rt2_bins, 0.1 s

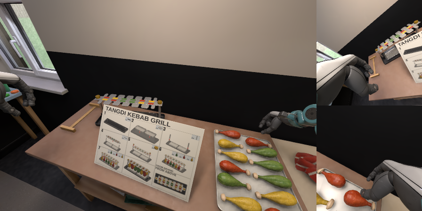R 527 -557 110, 10 26 -96, 89 -46 -3, 16, tips 16 25 124, 16 68 125, 6 43 74. L 495 367 337, 0 0 -100, -100 1 0, 32, tips 15 -23 124, 24 -70 125, 6 -70 125. Base. Head -6 36. Camera 153 -9 565, 80 -8 -59, -10 -99 0

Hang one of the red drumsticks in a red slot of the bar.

0 121 116 122 132 126 139 205 127 128 128 127 130 128 128 127 128 128 128 128 128 128 128 170 128 128 128 128 128 128 128 128 128 128 128 128 128 128
